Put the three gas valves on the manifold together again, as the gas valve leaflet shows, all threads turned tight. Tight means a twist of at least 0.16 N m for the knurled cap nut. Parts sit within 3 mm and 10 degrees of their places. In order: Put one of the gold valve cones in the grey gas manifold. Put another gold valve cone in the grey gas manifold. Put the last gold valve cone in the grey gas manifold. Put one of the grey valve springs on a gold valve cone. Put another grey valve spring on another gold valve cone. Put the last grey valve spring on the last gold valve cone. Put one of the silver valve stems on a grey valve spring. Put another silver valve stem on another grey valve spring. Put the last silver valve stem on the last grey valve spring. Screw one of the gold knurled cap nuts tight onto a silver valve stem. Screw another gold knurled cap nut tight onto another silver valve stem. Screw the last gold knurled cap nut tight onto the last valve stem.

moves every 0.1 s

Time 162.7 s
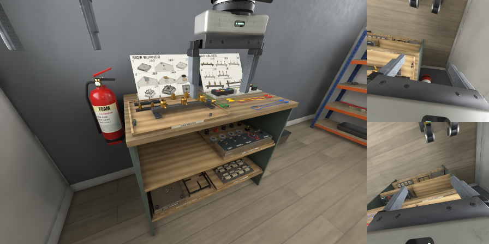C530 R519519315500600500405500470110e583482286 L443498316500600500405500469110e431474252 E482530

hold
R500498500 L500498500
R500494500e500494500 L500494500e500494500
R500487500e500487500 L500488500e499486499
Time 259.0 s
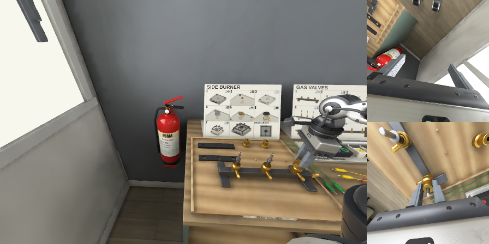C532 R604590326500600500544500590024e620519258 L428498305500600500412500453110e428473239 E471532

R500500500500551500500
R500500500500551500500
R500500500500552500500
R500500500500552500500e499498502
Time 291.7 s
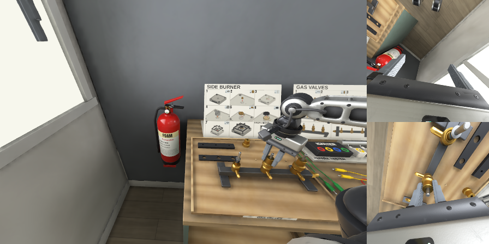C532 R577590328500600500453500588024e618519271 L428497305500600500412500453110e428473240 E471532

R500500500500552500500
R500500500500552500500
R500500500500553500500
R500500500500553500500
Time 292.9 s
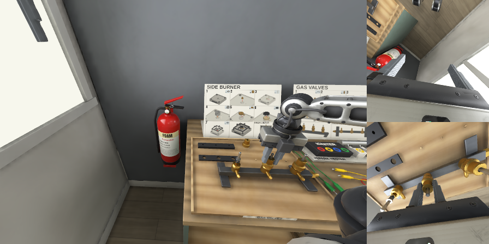C532 R577590328500600500595500467024e617518271 L428498305500600500412500453110e428473239 E471532

R500500500500552500500
R500500500500552500500e500500500
R500500500500552500500
R500500500500552500500
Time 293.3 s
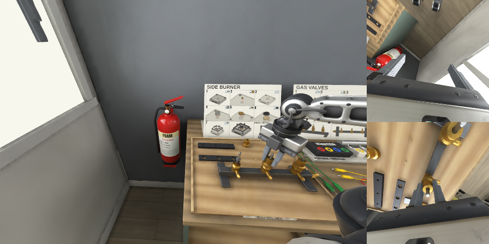C532 R577590328500600500543500410024e617517271 L428498305500600500412500453110e428473239 E471532

R500500500500552500500
R500500500500552500500e500500500
R500500500500550500500
R500500500500539500500
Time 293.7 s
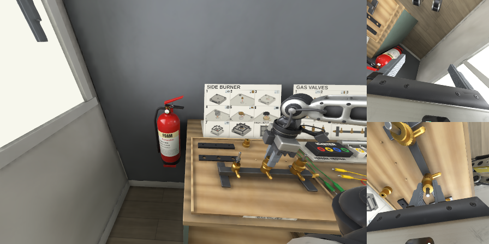C532 R577590328500600500476500403024e617517271 L427498305500600500412500453110e428473239 E471532

R500500500500525500511
R500500500500512500500
hold
hold
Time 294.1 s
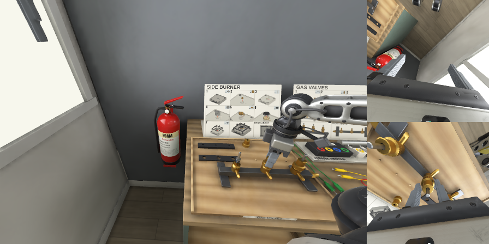C532 R577590328500600500446500416035e617516271 L428498305500600500412500453110e428473239 E471532

R500500500500496500500
R500500500500478500500
R500500500500458500500
R500500500500450500500e501504500
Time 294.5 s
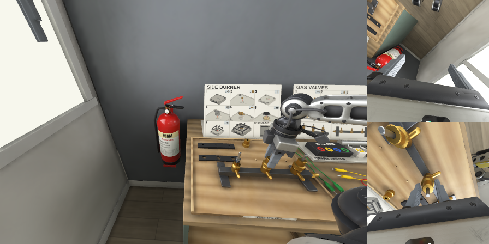C532 R577590328500600500476500403035e617516271 L428498305500600500412500453110e428473239 E471532

R500500500500448500500
R500500500500448500500
R500500500500448500500
R500500500500448500500
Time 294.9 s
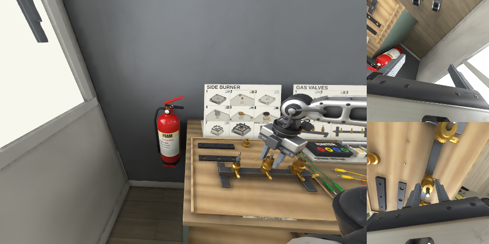C532 R577590328500600500552500415035e617517271 L428498305500600500412500453110e428473239 E471532

R500500500500448500500e501504499
R500500500501448500500
R500500500500448500500
R500500500500448500500
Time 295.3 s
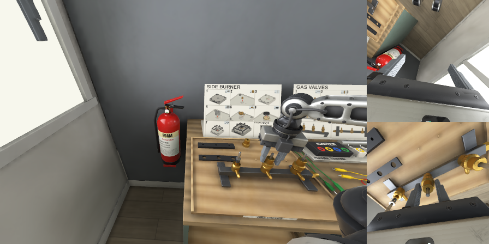C532 R577590328500600500595500468035e617518271 L428497305500600500412500453110e428473240 E471532

R500500500500448500500
R500500500500448500500e501503500
R500500500500448500500
R500500500500448500500
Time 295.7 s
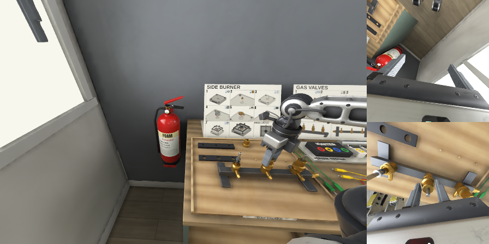C532 R577590328500600500584500554035e618519271 L428498305500600500412500453110e428473239 E471532

R500501500500447500500
R500500500500447500500e501503499
R500500500500448500500
R500500500500448500500
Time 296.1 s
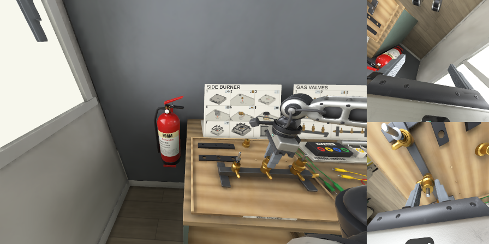C532 R577590328500600500520500598035e618519271 L427497305500600500412500453110e428473239 E471532

R500500500500448500500
R500500500500448500500
R500500500500448500500e501503499
R500500500500448500500
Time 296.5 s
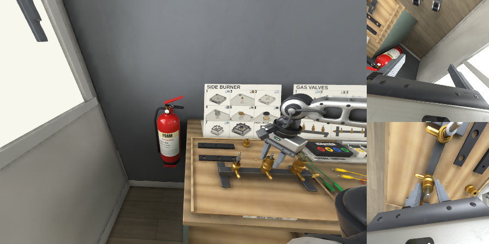C532 R577590328500600500444500583035e618520271 L428498305500600500412500453110e428473239 E471532

R500500500500448500500
R500500500500448500500
R500500500500450500500
R500500500500462500500e500504501
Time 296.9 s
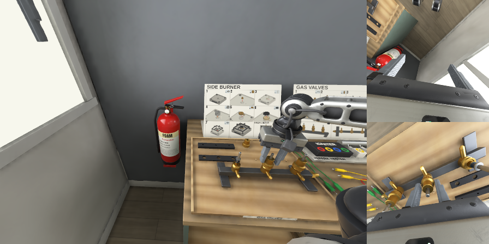C532 R577590328500600500402500519035e618520271 L428497305500600500412500453110e428473240 E471532

R500500500500476500500
R500500500500488500500
hold
hold
